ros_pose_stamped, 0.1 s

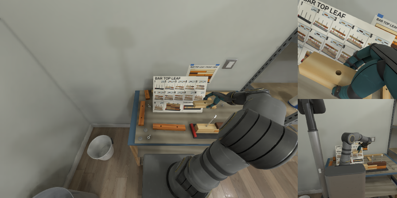R 402 -181 267, 2 44 -90, 100 -2 1, 35, tips 11 15 104, 17 62 106, 4 62 105. Base. Head 0 47. Camera 19 158 712, 68 0 -73, 0 -100 0
pose: {position: {x: 0.4017, y: -0.1813, z: 0.2669}, orientation: {x: -0.694, y: -0.684, z: -0.165, w: 0.153}}
gripper: {position: 0.0345}
thumb: {thumb_x: 0.0113, thumb_y: 0.0148, thumb_z: 0.1044}
index: {index_x: 0.0175, index_y: 0.0616, index_z: 0.1056}
middle: {middle_x: 0.0038, middle_y: 0.0623, middle_z: 0.1052}
base: {forward: 0.0000, left: 0.0000, turn_left: 0.000}
head: {pan: 0.000, tilt: 0.819}

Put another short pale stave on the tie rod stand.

pose: {position: {x: 0.3801, y: -0.2363, z: 0.2608}, orientation: {x: -0.695, y: -0.684, z: -0.163, w: 0.153}}
gripper: {position: 0.0197}
thumb: {thumb_x: 0.0143, thumb_y: 0.0368, thumb_z: 0.0984}
index: {index_x: 0.0170, index_y: 0.0473, index_z: 0.1023}
middle: {middle_x: 0.0039, middle_y: 0.0548, middle_z: 0.1032}
